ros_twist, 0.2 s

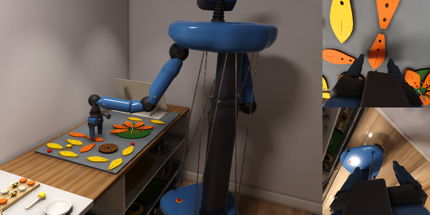R 240 -215 768, 0 0 -100, 0 -100 0, 94. L 244 678 798, 0 -1 -100, 68 -73 1, 70. Base. Camera -1365 993 1527, 86 -40 -32, -41 -91 4

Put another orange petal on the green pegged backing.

right_twist: {linear: {x: 0.000, y: 0.000, z: 0.000}, angular: {x: 0.00, y: 0.00, z: 0.00}}
right_gripper: {position: 0.094}
left_twist: {linear: {x: 0.000, y: 0.000, z: 0.000}, angular: {x: 0.00, y: 0.00, z: 0.00}}
left_gripper: {position: 0.070}
cmd_vel: {linear: {x: 0.000, y: 0.000}, angular: {z: 0.00}}
